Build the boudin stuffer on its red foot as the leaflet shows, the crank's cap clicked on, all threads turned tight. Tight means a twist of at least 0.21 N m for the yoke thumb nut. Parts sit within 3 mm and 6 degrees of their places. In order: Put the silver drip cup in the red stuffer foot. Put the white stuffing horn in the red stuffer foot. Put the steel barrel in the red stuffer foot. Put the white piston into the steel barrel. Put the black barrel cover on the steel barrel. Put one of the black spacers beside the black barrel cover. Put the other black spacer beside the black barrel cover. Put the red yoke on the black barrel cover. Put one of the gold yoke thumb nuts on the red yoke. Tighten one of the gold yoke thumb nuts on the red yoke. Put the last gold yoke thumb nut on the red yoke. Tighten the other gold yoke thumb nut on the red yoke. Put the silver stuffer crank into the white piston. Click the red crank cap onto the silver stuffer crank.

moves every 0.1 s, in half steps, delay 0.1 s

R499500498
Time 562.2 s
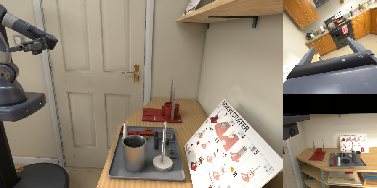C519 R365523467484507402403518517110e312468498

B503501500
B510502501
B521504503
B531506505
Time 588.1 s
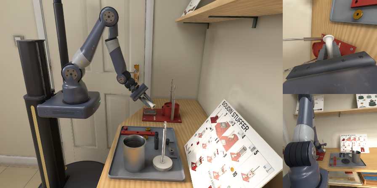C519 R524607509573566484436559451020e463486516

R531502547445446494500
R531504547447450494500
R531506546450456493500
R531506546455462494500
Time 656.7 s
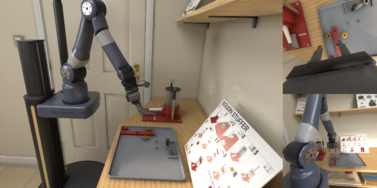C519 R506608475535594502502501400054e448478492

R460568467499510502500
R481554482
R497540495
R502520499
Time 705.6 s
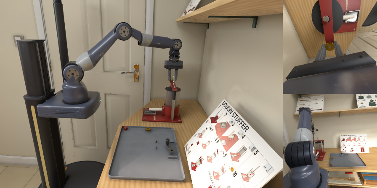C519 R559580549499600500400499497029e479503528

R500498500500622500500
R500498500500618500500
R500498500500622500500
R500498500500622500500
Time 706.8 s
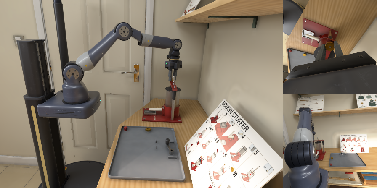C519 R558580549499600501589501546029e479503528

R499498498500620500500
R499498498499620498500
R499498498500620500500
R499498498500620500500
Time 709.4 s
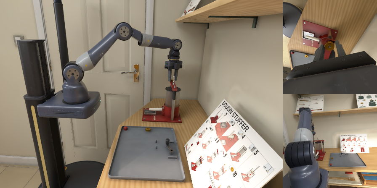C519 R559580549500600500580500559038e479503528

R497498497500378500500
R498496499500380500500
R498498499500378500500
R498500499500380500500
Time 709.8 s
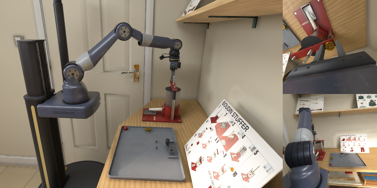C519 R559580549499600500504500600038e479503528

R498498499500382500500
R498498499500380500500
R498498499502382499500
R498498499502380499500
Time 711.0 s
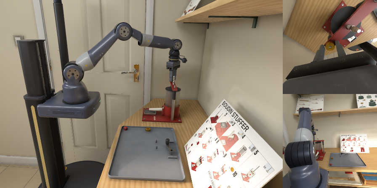C519 R559580549500600500453499412038e479503528

R498500499502432499500
R497498497500474500500
hold
R498498499500508500500
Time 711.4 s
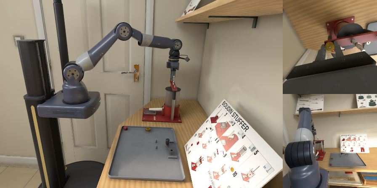C519 R559580549499600500505500400029e479503528

R498498499500550500500
R498498499500594500500
R498498499500618500500
R498498499500620500500
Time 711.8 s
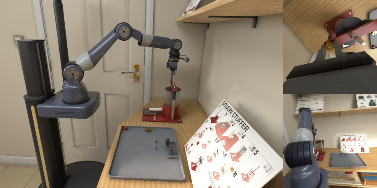C519 R559580549499600500469500405029e479503528

R498498499500618500500
R498498499498622501500
R498498501498622501500
R500498500500620500500
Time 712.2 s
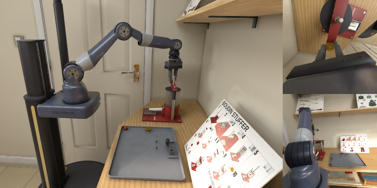C519 R559580549500600500407500464029e479503528

R500498500500618500500
R500498500500622500500
R500498500502620499500
R500498500502620499500
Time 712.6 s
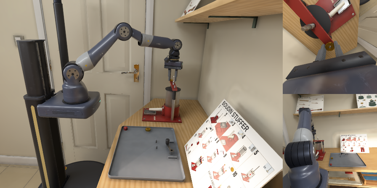C519 R558580549499600499414500551029e479503528

R500498500500620500500
R500498500500620500500
R500498500500620500500
R502498499499620498500
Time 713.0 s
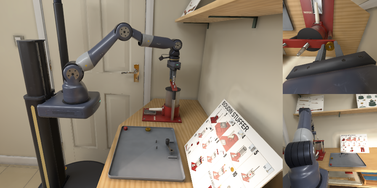C519 R558580549498600500486500599029e479503528

R501498498499620498500
R501498498499618498500
R501498498500622500500
R499498498500620500500
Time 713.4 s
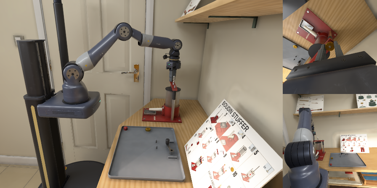C519 R558580549499600500569501573029e479503528

R499498498498620501500
R499498498498618501500
R499498498500620500500
R499498498500618500500
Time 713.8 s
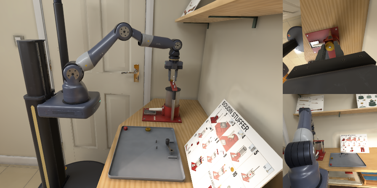C519 R559581549499600500600501491029e479503528

R499498498500622500500
R499498498500614500500
R499498498500568500500
R499498498500524500500
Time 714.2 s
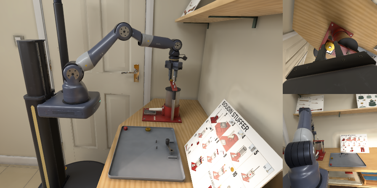C519 R559581549500600500557500418029e479503528

hold
hold
R499498498500498500510
R499498498500498500509
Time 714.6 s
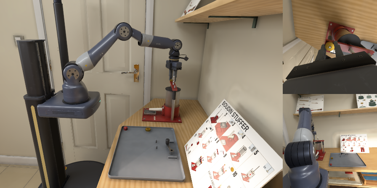C519 R559581549500600500547500412029e479503528

hold
hold
R496498499500492500500
R496498499500456500500
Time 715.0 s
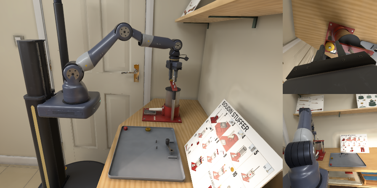C519 R559581549499600500548500412038e479503528

R498496499500414500500
R498496499500394500500
R498498499502392499500
R497498497502394499500
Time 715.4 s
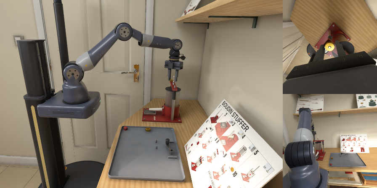C519 R559580549499600500586501449038e479503528

R497498497499394498500
R498498499499392498500
R498498499500392500500
R498498499501392502500
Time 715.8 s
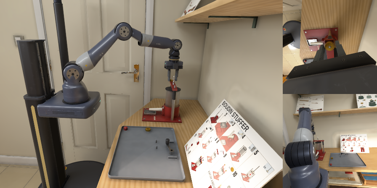C519 R559580549500600500596500526038e479503528

R498498499500392500500
R498498499502394499500
R498496499500392500500
R497498497500390500500
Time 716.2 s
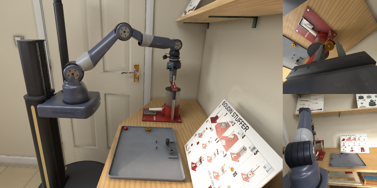C519 R559580549499600500548500588038e479503528

R498498499500398500462
R498498499500436500500
R498498499500478500500
hold
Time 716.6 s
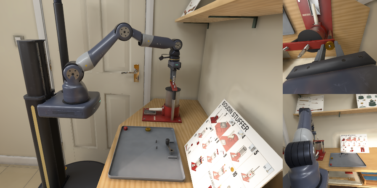C519 R559580549499600500483500599029e479503528

R498498499500508500500
R498498499500546500500
R498498499500586500500
R498498499500604500500
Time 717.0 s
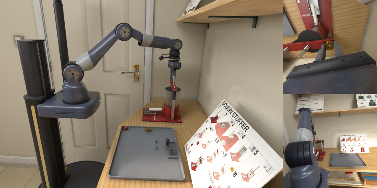C519 R559580549499600500487500599028e479503528

R498498499500606500500
R498498499500606500500
R498498501500606500500
R498498501500610500500
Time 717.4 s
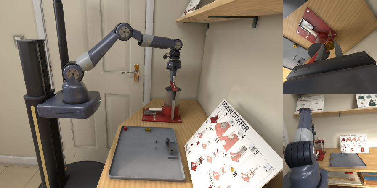C519 R559580549499600500567501574028e479503528

R498498501500608500500
R498498501500606500500
R498498501500606500500
R500498500500608500500
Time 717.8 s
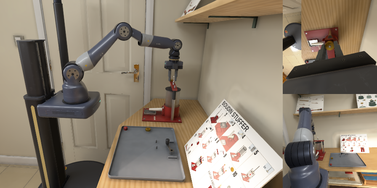C519 R559580549499600500600501502028e479503528

R500498500500608500500
R499498498500612500500
R499498498500604500500
R497498497500566500500
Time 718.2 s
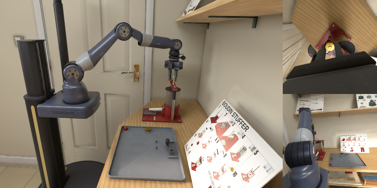C519 R559580549500600500571501430029e479503528

hold
hold
hold
R498498499500500500514
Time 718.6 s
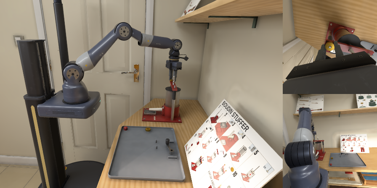C519 R559580549500600500548500412029e479503528

hold
hold
hold
R498490499
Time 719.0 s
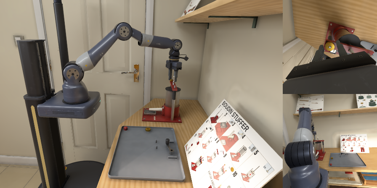C519 R559580549500600500548500412043e479503528

R498474499
R487460491498490501500
R471454479496472499500
R451456464496446499500
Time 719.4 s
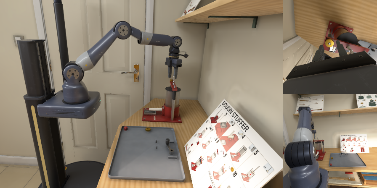C519 R557575548499600499553500415043e477501527

R435468449492420502500
R429486438491402505500
R436506439489398505500
R442520439488394508513
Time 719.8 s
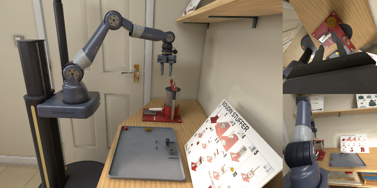C519 R544570537500600494592497462043e466489523

R449526448488394509500
R455532450489394513500
R460536451488394516500
R465538454488396516500
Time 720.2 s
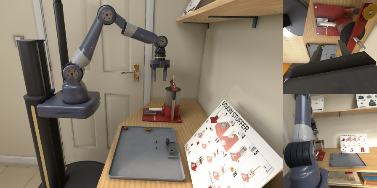C519 R534576525501599486592505539056e458483519

R467540455488396518500
R470542456489398520500
R470544456487396522500
R472544456486396525500
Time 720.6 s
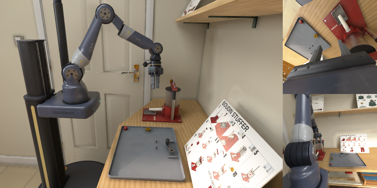C519 R528586516502597478536520591056e457481518

R473546455486398526500
R475548455487398528500
R477550454487400530500
R479552452486400533500
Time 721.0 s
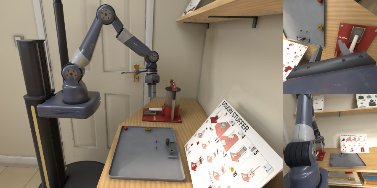C519 R522596506502595470459529587056e458482516

R480556449486400533500
R481558445487404535500
R482562441487406537500
R488564439489414534500
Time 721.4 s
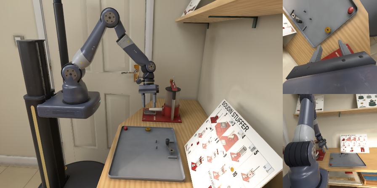C519 R518609495503592462407516532056e464486514

R495558441491432527500
R498550453492456517500
R499540473496482507500
R499526490
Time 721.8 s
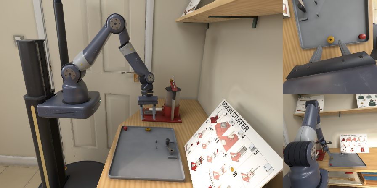C519 R517621484504591458401499489056e473493509

R499510496
hold
hold
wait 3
R499500502
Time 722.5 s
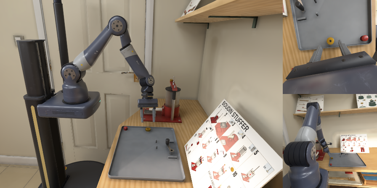C519 R518624483504590458401499489056e475496508

hold
hold
hold
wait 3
R498508492
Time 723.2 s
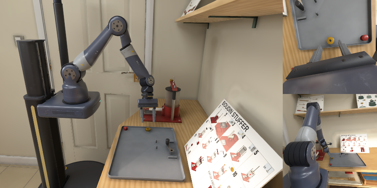C519 R518624483504590458401499489056e475496509

R498520484
R499534480
R500538477
R499532482
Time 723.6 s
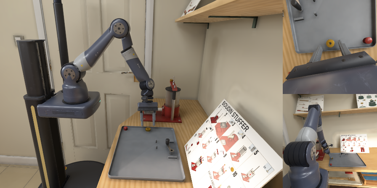C519 R518630480504590458401499489056e478499507

R499522488
hold
R499502498
hold
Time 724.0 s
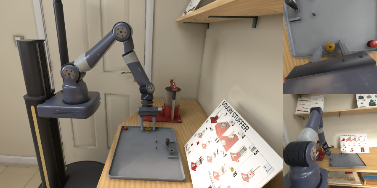C519 R518634478504590458401499489056e481503505

R498500501502500499460
R498498501502500499460
R498498499500500500460
R498498499500500500460
R498498501500500500464
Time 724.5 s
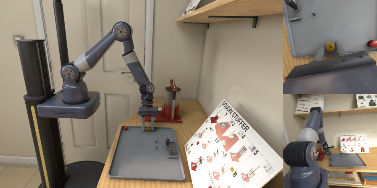C519 R518634478504591458401499489036e481503505

hold
hold
R499500498
hold
hold
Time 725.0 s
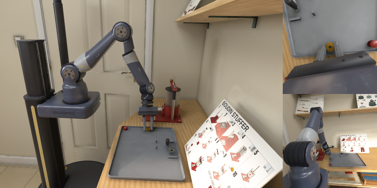C519 R518634478504591458401499489028e481503505

R498482501
R503462503500496500500
R514436515502486499500
R528414528504474501500
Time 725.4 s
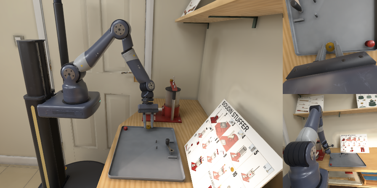C519 R519628479505591458401499486028e479500505

R540396539507458502500
R546388546509446504500
R550382549507436502500
R550386549504432501500
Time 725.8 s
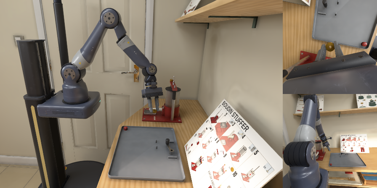C519 R528606488516593467411499454028e466487508

R553386552501430498500
R556386553501430496500
R558394555498436494500
R561406558496444493500
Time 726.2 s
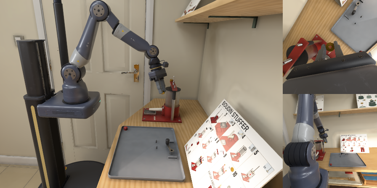C519 R539581499531593480445501417028e452479510

R559432559494458493500
R548466549497472495500
R534496532499484496500
R514516513499494498500
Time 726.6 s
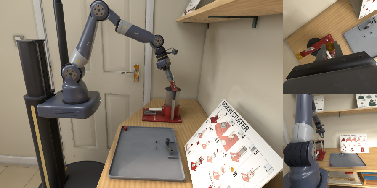C519 R551569511539591488470500404028e451478513

R503516503
hold
hold
hold
hold
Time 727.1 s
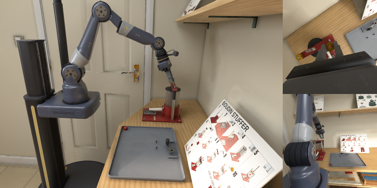C519 R552572512540591488472500404028e454479513

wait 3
R509502495
R519506495
R523510494
R523510494
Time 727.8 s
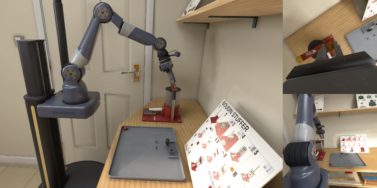C519 R555573512540591488472500404028e456481513

hold
R501500498
R498500499
R498506499
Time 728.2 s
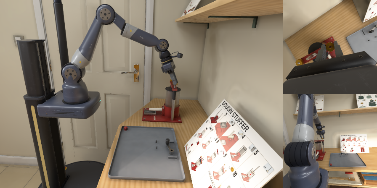C519 R558574511540591488472500404028e459482513

R498512501
R498512501
R498512499
R499510498
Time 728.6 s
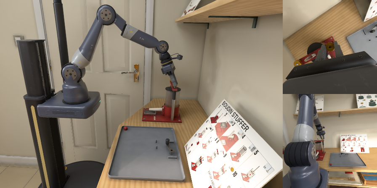C519 R558577511540591488472500404028e460483513

R499506498
hold
hold
R498502499500500500512
hold
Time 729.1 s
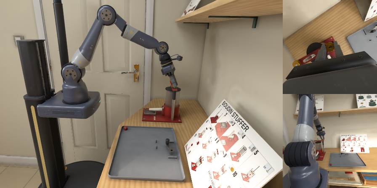C519 R558578511540591488472500404028e460483513

hold
hold
R498498499501500504500
R498496501503498512500
